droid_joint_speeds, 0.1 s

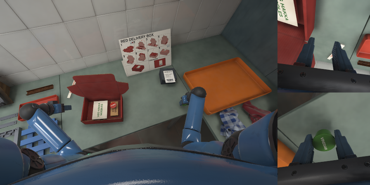R joints 24 0 95 4 -86 -24, 447 -365 53, 18 -1 -98, 0 100 -1, 46. L joints 44 0 111 24 -98 -35, 427 420 160, 42 -16 -89, 0 98 -17, 40. Torso joints 780. Base. Head -5 61. Camera 97 -6 888, 49 -4 -87, -8 -100 0

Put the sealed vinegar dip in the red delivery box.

[-0.29, -0.03, 0.73, -0.05, -0.69, 0.32, 0.57, -0.01, 0.01, -0.01, -0.01, 0.00, 0.01, 0.57, 0.000, 0.000, 0.000, 0.00, 0.00, 0.00]
